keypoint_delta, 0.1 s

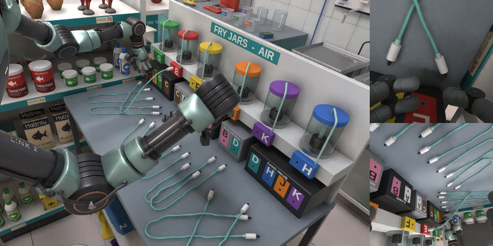R 53 445 619, -14 75 65, -98 0 -21, 126, tips 0 -75 146, 12 74 147, -12 74 147. L -163 603 1208, 10 99 11, -76 0 65, 23, tips 0 21 129, 12 -20 131, -12 -20 131. Base. Camera 1516, 4 59 81, 100 -7 0

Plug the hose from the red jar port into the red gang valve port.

R500500500501501500501500500i500500500m500500500 L494515511496500502504500498t500500500i500500500m500499500 B500500500
